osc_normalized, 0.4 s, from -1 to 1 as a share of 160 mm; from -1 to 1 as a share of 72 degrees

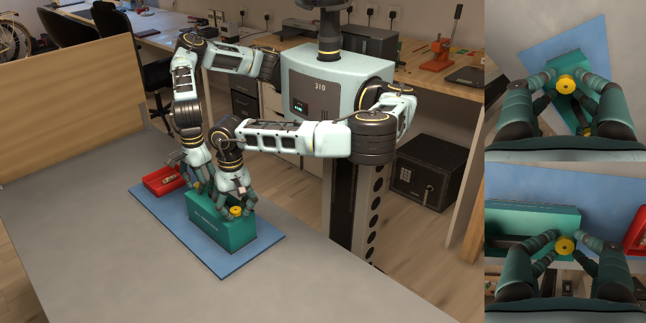R 489 -76 122, 0 0 -100, 11 -99 0, 23, tips 19 -20 131, 19 20 131, -19 19 131, -19 -20 131. L 485 81 121, 0 0 -100, 93 -36 0, 23, tips 19 20 131, 19 -19 131, -19 -20 131, -19 19 131. Base. Camera 916 725 753, -49 -68 -53, -78 62 -8

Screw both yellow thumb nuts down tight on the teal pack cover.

[-0.002, -0.003, 0.006, 0.001, -0.002, 0.664, 0.59, 0.000, 0.000, 0.000, 0.000, 0.000, 0.000, 0.000, 0.000, 0.000, 0.000, 0.000, 0.000, 0.003, -0.004, 0.013, 0.003, -0.003, 0.664, 0.59, 0.000, 0.000, 0.000, 0.000, 0.000, 0.000, 0.000, 0.000, 0.000, 0.000, 0.000, 0.000, 0.000, 0.000, 0.000]
